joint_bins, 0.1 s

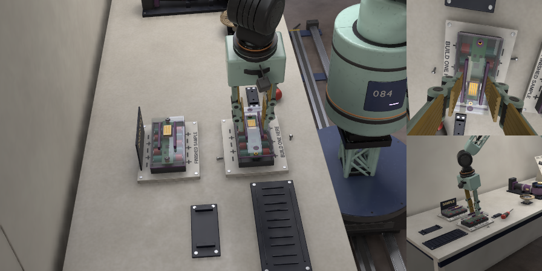R joints 43 28 115 -9 46 144, 459 -451 91, -18 0 -98, 0 -100 0, 43. Torso joints 39. Camera 1418 -556 933, -74 -1 -68, 4 100 -6

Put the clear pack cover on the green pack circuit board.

128 129 128 128 127 128 48 128
